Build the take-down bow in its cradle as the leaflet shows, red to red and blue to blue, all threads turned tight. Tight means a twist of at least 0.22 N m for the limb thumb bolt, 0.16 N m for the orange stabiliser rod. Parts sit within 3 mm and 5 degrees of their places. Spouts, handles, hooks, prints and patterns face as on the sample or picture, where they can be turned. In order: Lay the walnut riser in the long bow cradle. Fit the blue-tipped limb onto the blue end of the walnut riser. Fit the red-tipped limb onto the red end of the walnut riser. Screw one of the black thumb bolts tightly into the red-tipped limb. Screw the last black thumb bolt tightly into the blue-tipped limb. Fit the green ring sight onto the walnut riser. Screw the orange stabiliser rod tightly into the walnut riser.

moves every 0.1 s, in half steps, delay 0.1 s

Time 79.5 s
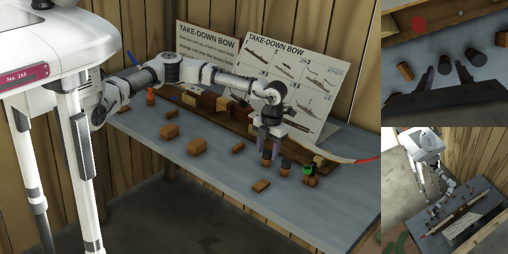C531 R568708551500600500569501428051e485644584

R500500500500500500464
hold
R500498500
R500482500e501480499
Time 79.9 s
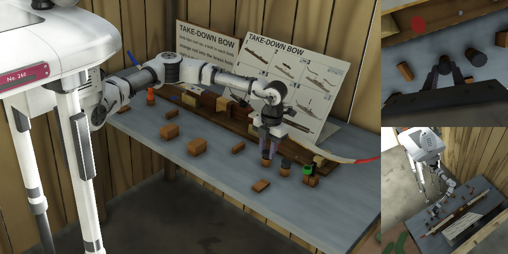C531 R568708551500600500569501428031e485644584

R500458500e501472499
R500426500e499458499
R500408503500496500500
R499410523501472501500
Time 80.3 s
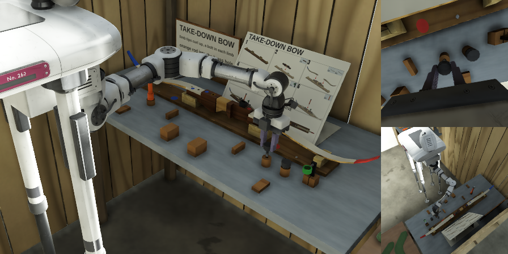C531 R568697551500600501569501428030e485639584

R496426546501442501500
R495452566500418500500e478468511
R494472575500406500500e475478514
R497482578500402500500e477486513
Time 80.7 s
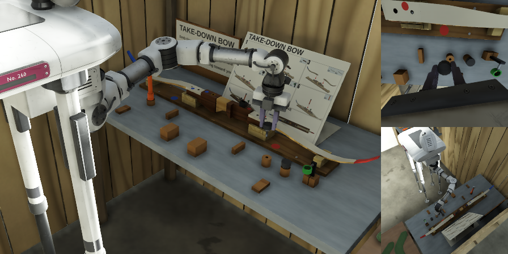C531 R567684561499600501593501463030e483631585

R497486578500402500500e482490510
R497486578500404500500e481488509
R494484578500404500500e483484507
R494486578500402500500
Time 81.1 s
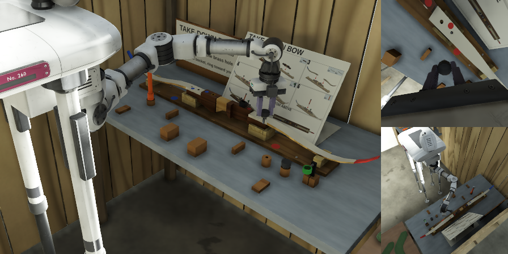C531 R566681576499600500595501530030e479628587

R495490576501402499500
R496498573501406499500
R497502569501414499500e494496502
R497504556500430500500e497494500
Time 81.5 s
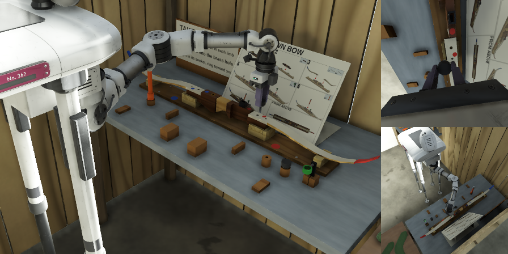C531 R565679591499600500556500583030e476627588

R498502540500450500500
R497502521500472500500
R499502508
hold
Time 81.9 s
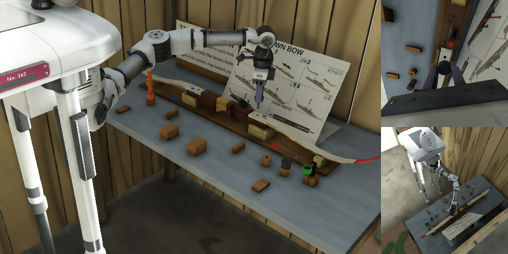C531 R565680598499600500528500596030e476627588

hold
hold
R500514500500488500500
R501530499500480500500
R501536501500482500500
